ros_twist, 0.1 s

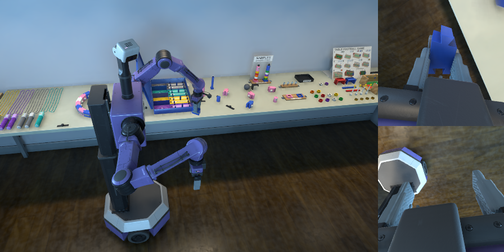R 350 -482 250, 0 0 -100, 0 -100 0, 94. L 510 263 119, 0 0 -100, 63 77 0, 35. Base. Camera 164 -1264 1234, 14 76 -63, 99 -17 3

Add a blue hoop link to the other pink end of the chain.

right_twist: {linear: {x: 0.000, y: 0.000, z: 0.000}, angular: {x: 0.00, y: 0.00, z: 0.00}}
right_gripper: {position: 0.094}
left_twist: {linear: {x: 0.000, y: 0.000, z: 0.000}, angular: {x: 0.00, y: 0.00, z: 0.00}}
left_gripper: {position: 0.025}
cmd_vel: {linear: {x: -0.307, y: 0.000}, angular: {z: -0.02}}
